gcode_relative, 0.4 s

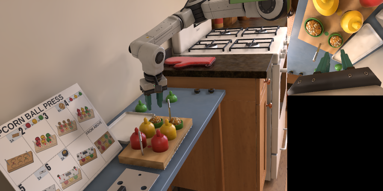R 785 20 115, 16 -19 -97, 77 63 0, 36. Base. Camera 389 1077 598, 36 -86 -36, -93 -33 -14

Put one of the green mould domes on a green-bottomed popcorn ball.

G91 G1 X54.3 Y-72.5 Z-14.7 A4.3 B3.6 C1.2 S35.7
